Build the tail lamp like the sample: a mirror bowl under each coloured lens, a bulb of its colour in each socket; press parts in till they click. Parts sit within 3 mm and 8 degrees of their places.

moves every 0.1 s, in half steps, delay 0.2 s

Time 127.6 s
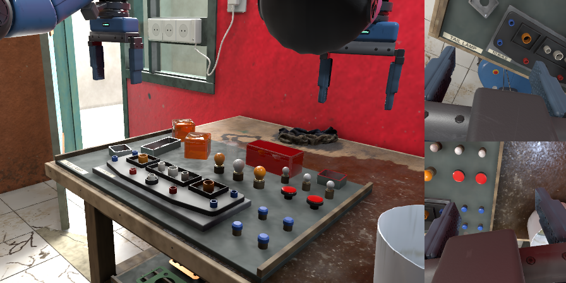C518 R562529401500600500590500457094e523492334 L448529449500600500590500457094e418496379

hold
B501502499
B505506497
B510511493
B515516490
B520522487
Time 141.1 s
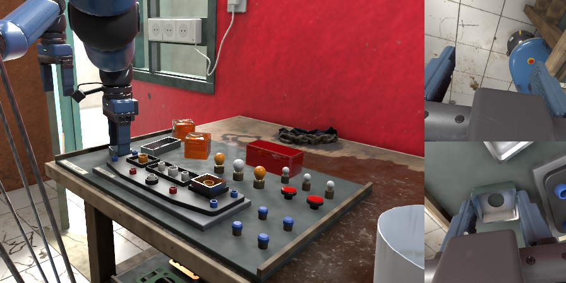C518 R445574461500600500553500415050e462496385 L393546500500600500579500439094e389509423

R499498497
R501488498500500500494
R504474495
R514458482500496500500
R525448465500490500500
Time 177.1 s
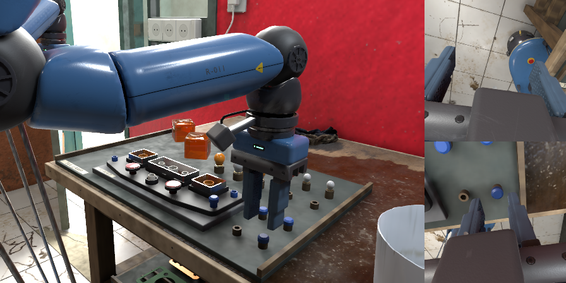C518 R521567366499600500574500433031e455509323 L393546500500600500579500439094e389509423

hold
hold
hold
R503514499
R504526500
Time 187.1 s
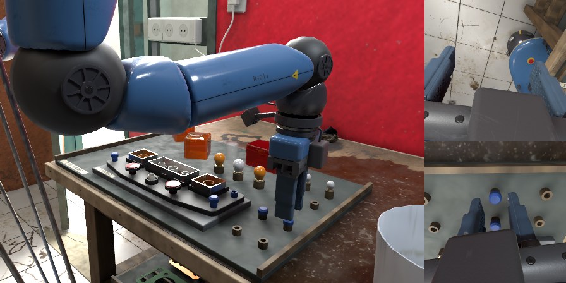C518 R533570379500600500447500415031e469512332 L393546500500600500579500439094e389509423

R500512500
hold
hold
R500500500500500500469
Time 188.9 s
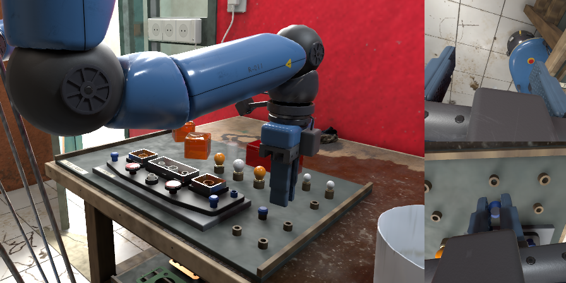C518 R531565381500600500444500417015e469512331 L393546500500600500579500439094e389509423

R443504544502514501500
R459508531501510503500
R478514517
R493518506
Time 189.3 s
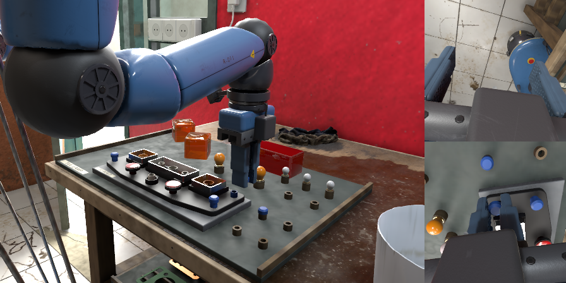C518 R516563394501600500435500424015e469512329 L393546500500600500579500439094e389509423

hold
hold
hold
R502504501
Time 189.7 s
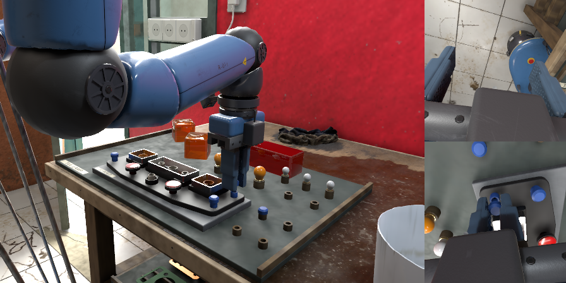C518 R512567397499600500432500426015e470512329 L393546500500600500579500439094e389509423

R502508501
R502510501
R500512500
R500516500
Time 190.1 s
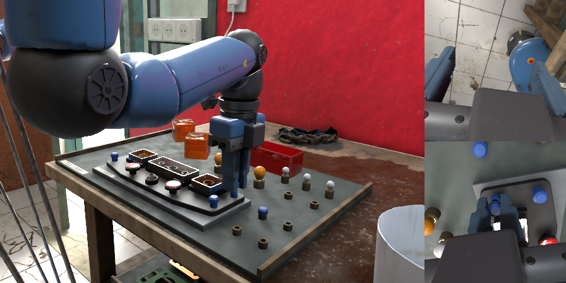C518 R512568397500600500432500426015e470512329 L393546500500600500579500439094e389509423

R500518500
R500516500
R500524500
R500528500
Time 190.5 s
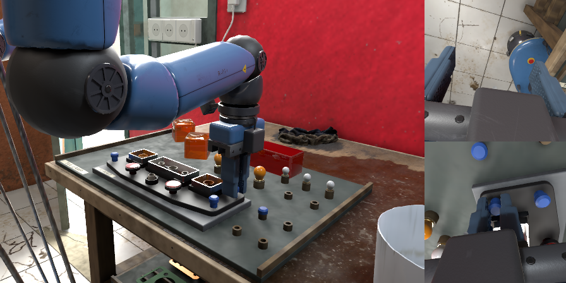C518 R512570397500600500432500426015e470512329 L393546500500600500579500439094e389509423

R502530501
hold
hold
hold
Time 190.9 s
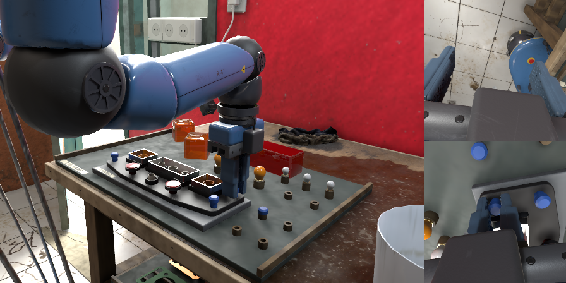C518 R512570397500600500432500426015e470512329 L392546500500600500579500439094e389509423

R500520500
R500512500500500500510
R500508500500500500505
R502504501500500500509
R502502501
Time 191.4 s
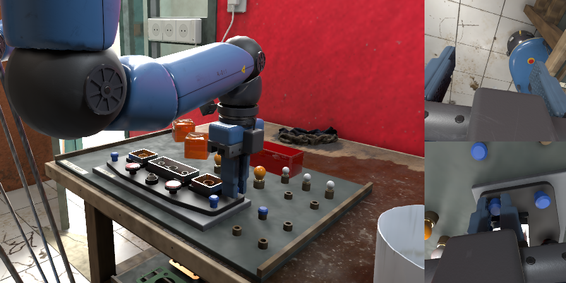C518 R512570397500600500432500426015e470512329 L393546500500600500579500439094e389509423

hold
hold
R500498500500500500507
R498488499
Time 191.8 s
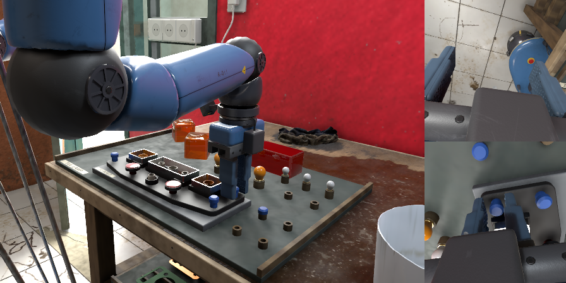C518 R512570397500600500432500426024e470512329 L393546500500600500579500439094e389509423

R498478499
R501466498
R503460497500498500500
R519468486500492500500
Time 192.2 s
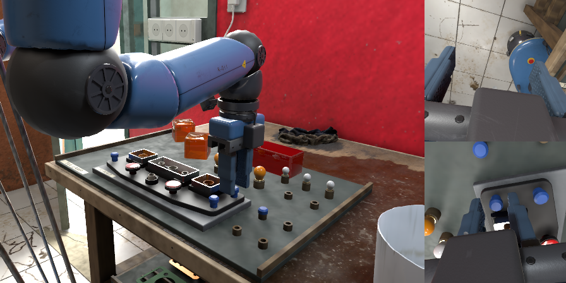C518 R512567397500600500432500426031e470512329 L393546500500600500579500439094e389509423

R535482473499486502500
R547496465499482502500
R551510465500480500500
R537526474501484498500
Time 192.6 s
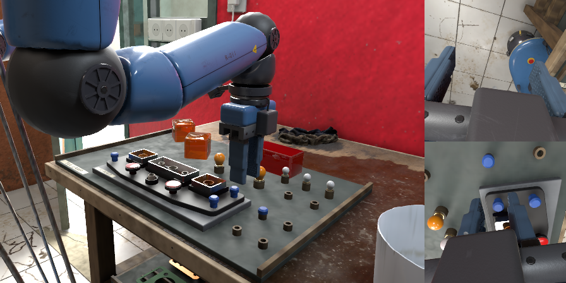C518 R518561393500600500438500421031e470512329 L393546500500600500579500439094e389509423

R519538486499492497500
R507532494498496499500
R501520498
hold
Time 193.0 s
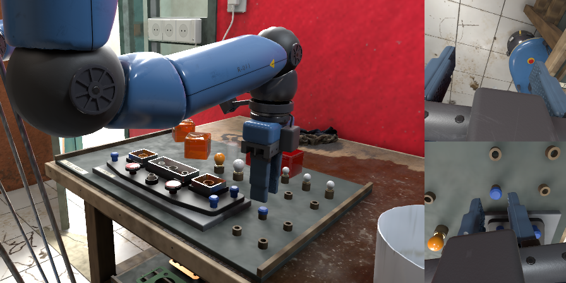C518 R524567388500600500446500416031e469512330 L393546500500600500579500439094e389509423

hold
R500500500
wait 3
R500514500
R500528500
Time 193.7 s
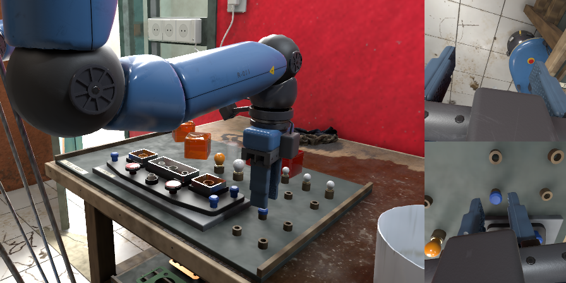C518 R524569388500600500447500415031e469512330 L393546500500600500579500439094e389509423

R500528500
R500522500
R498512499
hold
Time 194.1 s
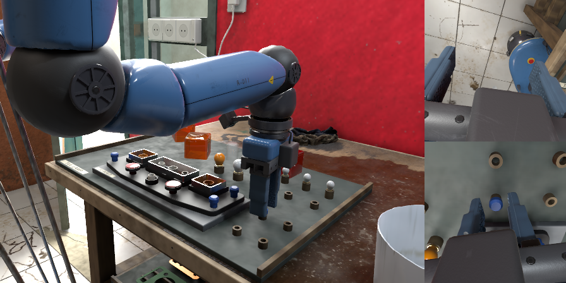C518 R524573388500600500447500415031e469512330 L393546500500600500579500439094e389509423

R500500500
R500500500500500500469
hold
hold
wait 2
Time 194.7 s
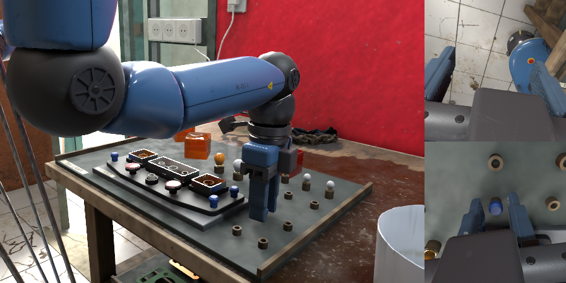C518 R524575388500600500447500415031e469512330 L393546500500600500579500439094e389509423

hold
R501498498
R500486500
R499472502
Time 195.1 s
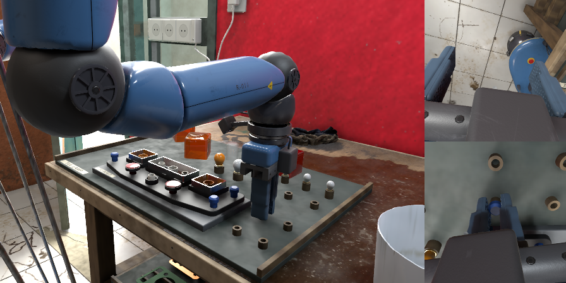C518 R524575388500600500447500415015e469512330 L393546500500600500579500439094e389509423

R489454511
R474442522
R451454541
R433474559
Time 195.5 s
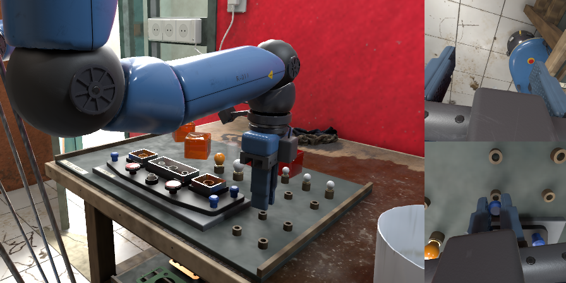C518 R523569389500600500446500416015e469512330 L393546500500600500579500439094e389509423

R425488569
R422496570
R422500570
R422500570
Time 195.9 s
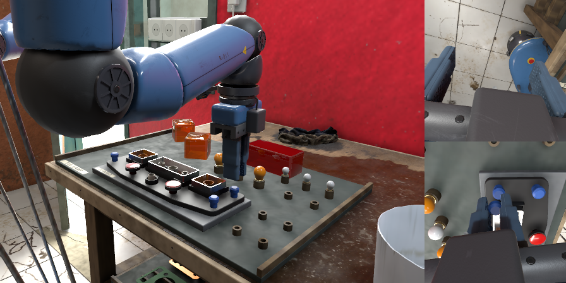C518 R510562400501600499447500415015e472512331 L393546500500600500579500439094e389509423

R422500570
R422502570
R422502570
R421500572
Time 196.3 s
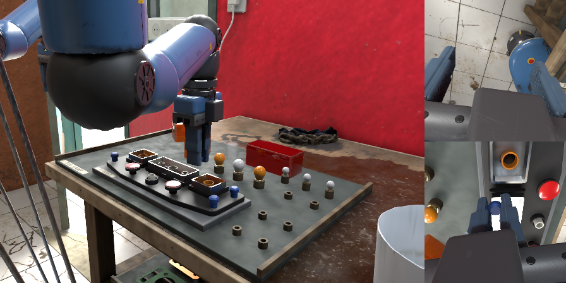C518 R495562414501600499447500415015e475512338 L393546500500600500579500439094e389509423

R421500572
R422500570
R423500568
R428500566
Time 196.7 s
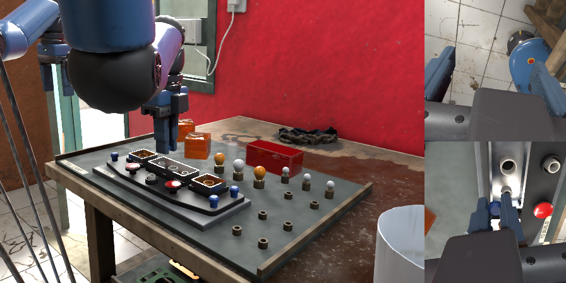C518 R476562431500600499447500415015e474511352 L393546500500600500579500439094e389509423

R440508553
R456516538
R476518521
R493518508
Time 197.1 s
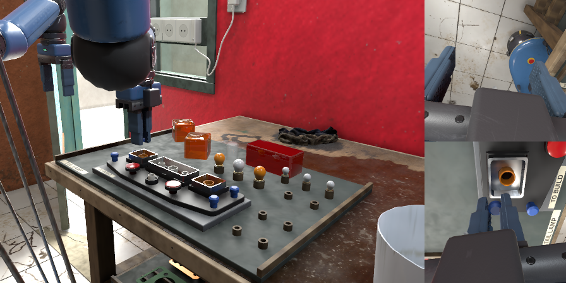C518 R460563445500600499447499415015e470507366 L393546500500600500579500439094e389509423

R500512500
hold
hold
hold
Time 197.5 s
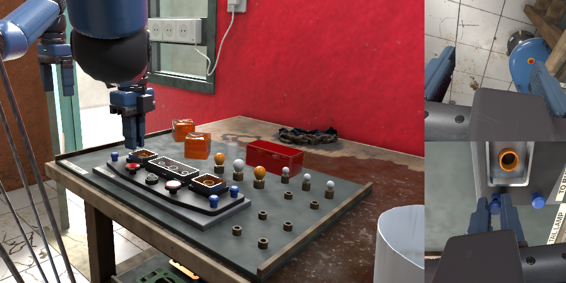C518 R457567447500600500447500415015e469506369 L393546500500600500579500439094e389509423

R498502499
R498506499
R498510499
R500512500
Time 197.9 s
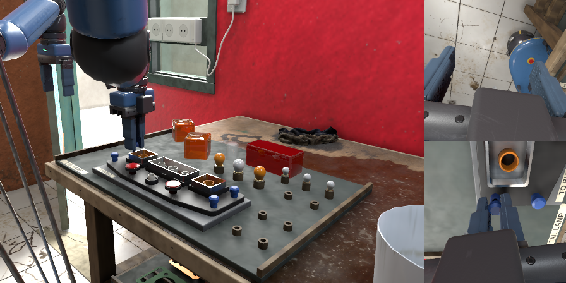C518 R457567447500600500447500415015e469506368 L393546500500600500579500439094e389509423

R500514500
R500516500
R500516500
R500522500
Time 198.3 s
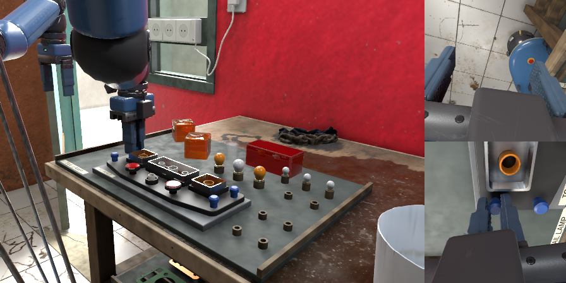C518 R457570447500600500447500415015e469505369 L393546500500600500579500439094e389509423

R500526500
R500530500
hold
hold
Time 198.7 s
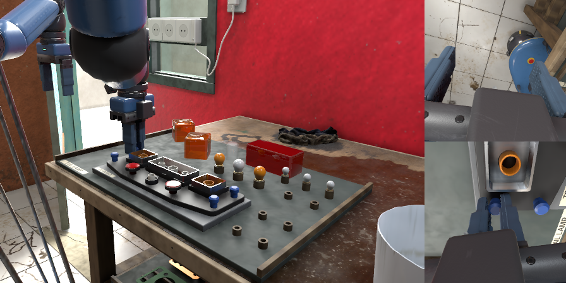C518 R457570447500600500447500416015e469505369 L393546500500600500579500439094e389509423

hold
R500520500
R500512500500500500510
R498508499500500500505
R498504499500500500509
hold
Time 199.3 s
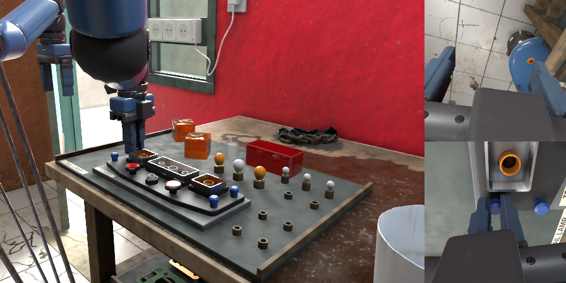C518 R457570447500600500447500416015e469505369 L393546500500600500579500439094e389509423

R500502500
hold
R500496500
R500484500
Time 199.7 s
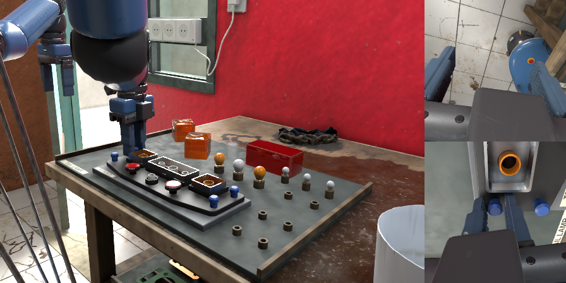C518 R457571447500600500447500415024e469506369 L393546500500600500579500439094e389509424

R500470500500500500514
R500458500
R505450498
R528464490
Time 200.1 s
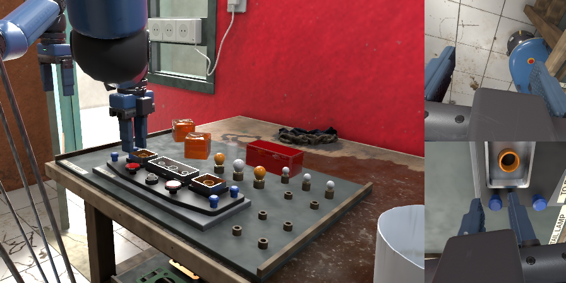C518 R457567448500600500446500416038e469506369 L393546500500600500579500439094e389509423

R557486482
R581498475
R596500470
R602500468
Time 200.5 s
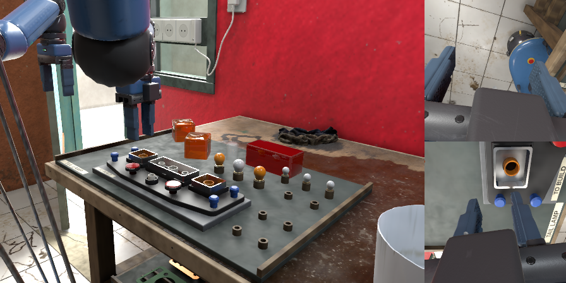C518 R463560446500600500446500416038e471507366 L393546500500600500579500439094e389509423

R602500468500500500500
R599500469
R599502469
R599504469
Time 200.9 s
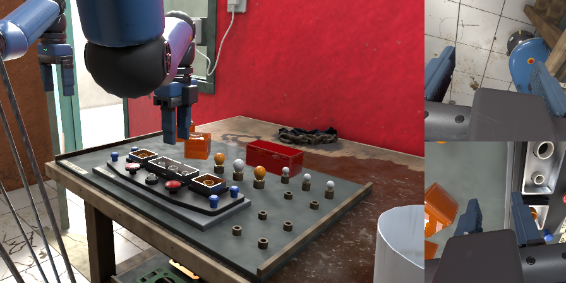C518 R485560439500600500446500416038e476509360 L393546500500600500579500439094e389509423

R596504470
R581504475
R562506480
R539508488
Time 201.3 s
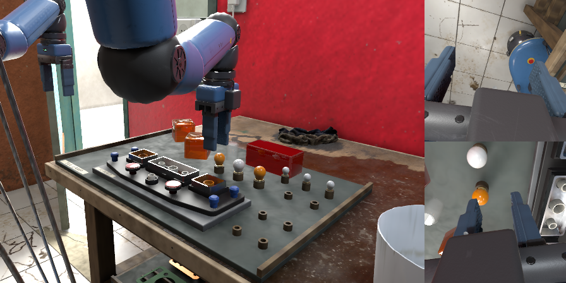C518 R506560432499600500447500416038e481509357 L393546500500600500579500439094e389509423

R519510495
R507508499
hold
hold
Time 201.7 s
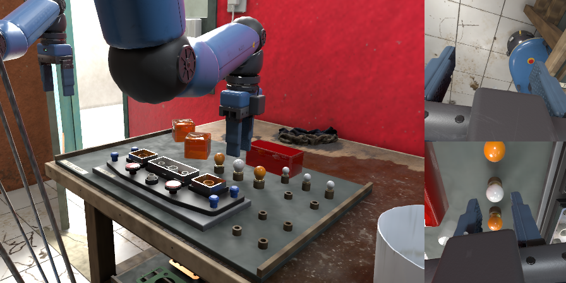C518 R516562429500600500447500415038e483509356 L393546500500600500579500439094e389509423

hold
R498508499
R498518499
R498528499
R498534499
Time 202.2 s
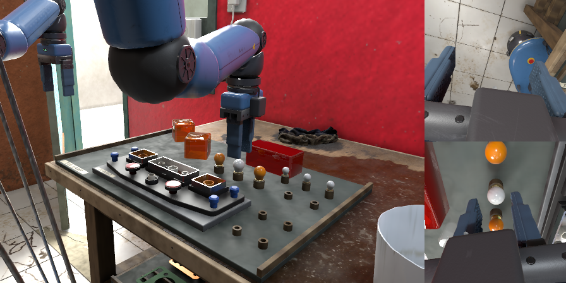C518 R516563429500600500446500416038e483509356 L393546500500600500579500439094e389509423

R499528497
R500516500
R502508501
R500502500
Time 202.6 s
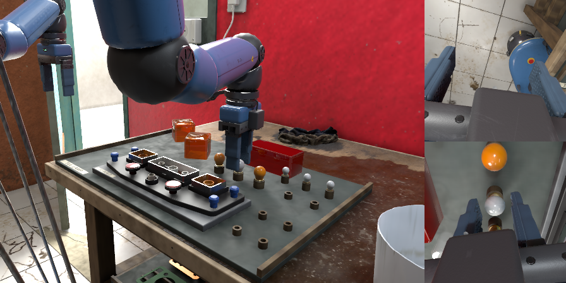C518 R516570429500600500447500416038e483509356 L393546500500600500579500439094e389509423

hold
R500498500500500500462
hold
hold
hold
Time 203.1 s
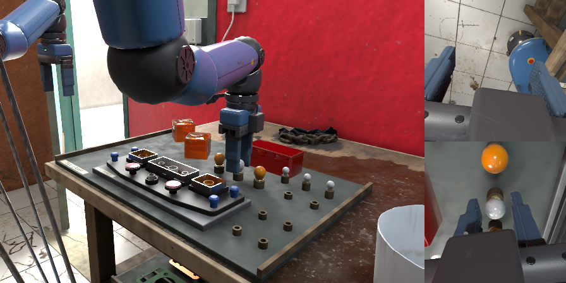C518 R516571429500600500446500416038e483509356 L393546500500600500579500439094e389509423

hold
hold
R498498499
R500488500
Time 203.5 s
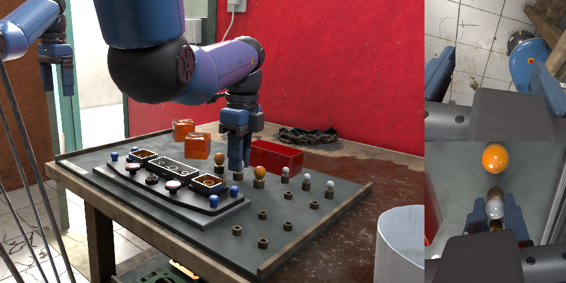C518 R516571429500600500446500416022e483509356 L393546500500600500579500439094e389509423

R500472500
R500452500
R493440497
R471444491
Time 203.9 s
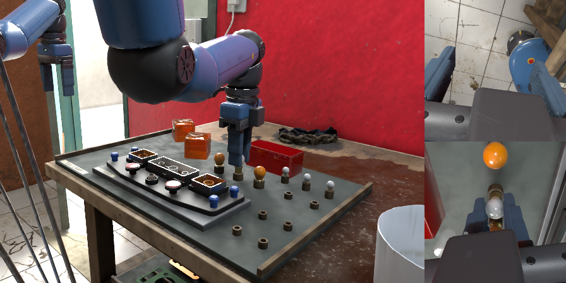C518 R516566429500600500446500416022e483509356 L393546500500600500579500439094e389509423

R444458484
R420476478
R407490475
R405500474
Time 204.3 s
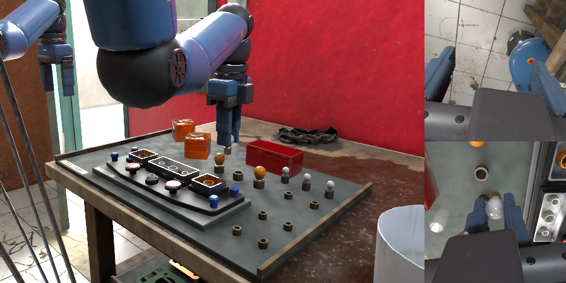C518 R508555426500600500446500416022e481510353 L393546500500600500579500439094e389509423

R411506475
R427514479
R446522484
R471524492
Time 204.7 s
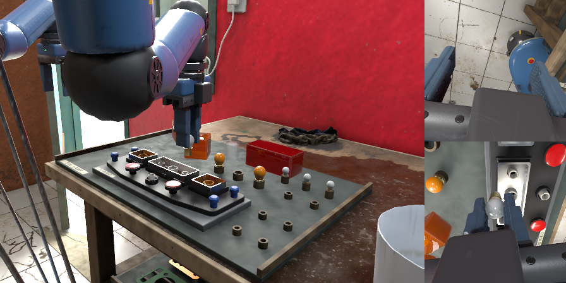C518 R488556421501600500447500415022e475512344 L393546500500600500579500439094e389509423

R490520498
R500512500
hold
hold
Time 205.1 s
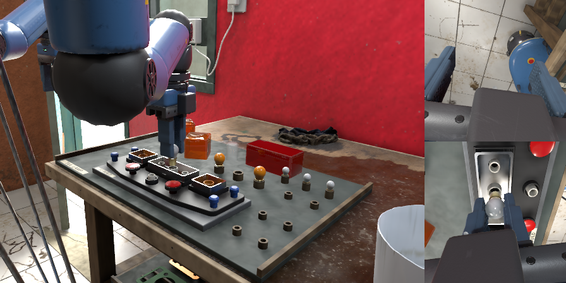C518 R482560419500600500446500416022e474512341 L393546500500600500579500439094e389509423

hold
R498500499
R498504499
R500510500
R500512500
R500516500
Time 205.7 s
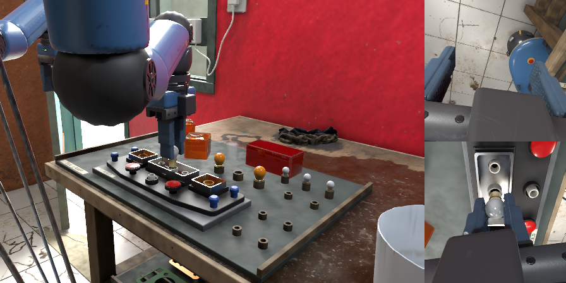C518 R482561419500600500446500416022e474512340 L393546500500600500579500439094e389509423

R500520500
R500522500
R500522500
R501526498
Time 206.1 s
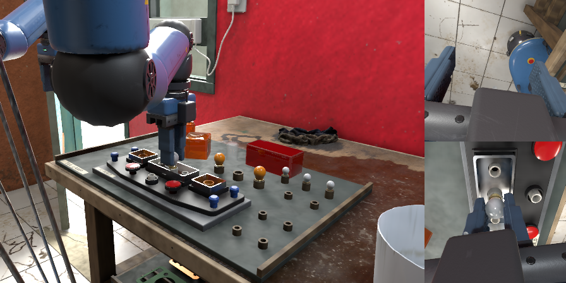C518 R482564419500600500446500416022e474512340 L393546500500600500579500439094e389509423

R501530498
R501532498
hold
hold
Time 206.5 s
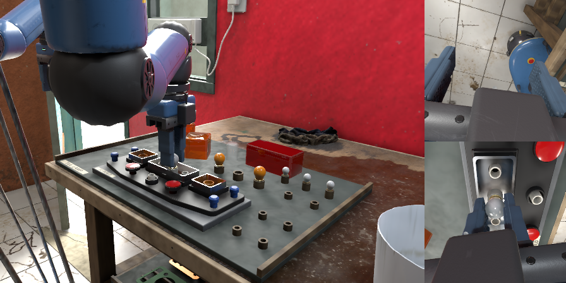C518 R482565419501600501446501416022e474512340 L393546500500600500579500439094e389509423

R501520498
R501512498497500501510
R500506500497500501506
R498504499499500502509
R498502499
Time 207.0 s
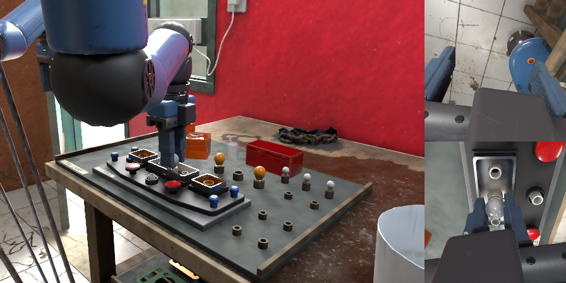C518 R482565420500600500446500416022e474512340 L393546500500600500579500439094e389509423

hold
R500500500500500500500
R500498500500500500510
R500486500
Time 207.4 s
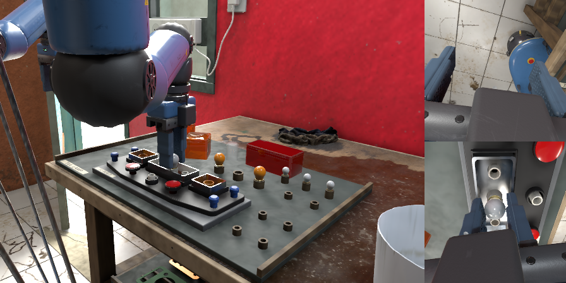C518 R482565419500600500446500416028e474512340 L393546500500600500579500439094e389509423

R500472500
R500460500
R504454500
R526468500
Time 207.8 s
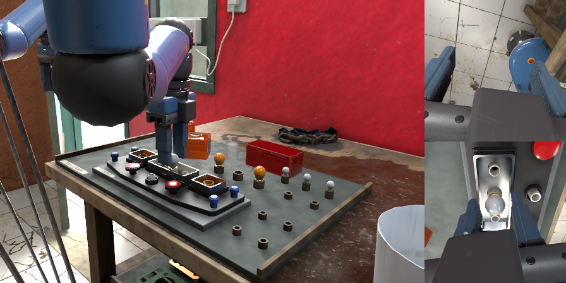C518 R482562419500600500446500416038e474512340 L393546500500600500579500439094e389509423

R552486500
R575498500
R592500501
R599502501
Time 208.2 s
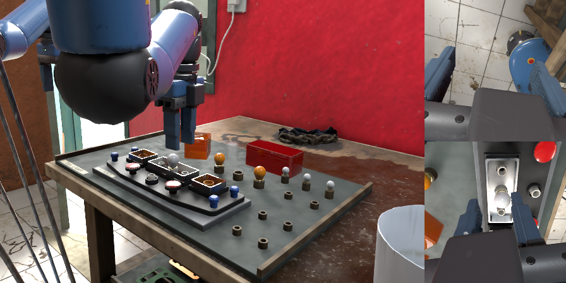C518 R488555419500600500446500416038e475512342 L393546500500600500579500439094e389509423

R600504499
R595508500
R588512501
R573518501
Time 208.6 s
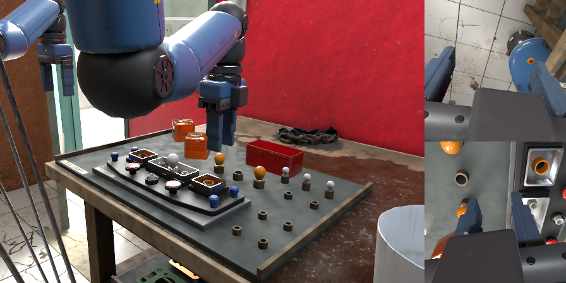C518 R509556420499600500446500416038e479511347 L393546500500600500579500439094e389509423

R554522500
R530522499
R511516500
R501510498
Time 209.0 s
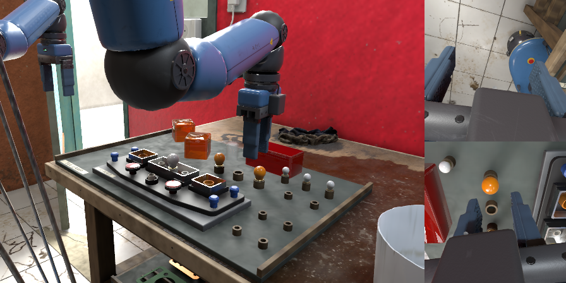C518 R525560420499600500446499416038e484510352 L393546500500600500579500439094e389509423

R498504499
hold
hold
hold
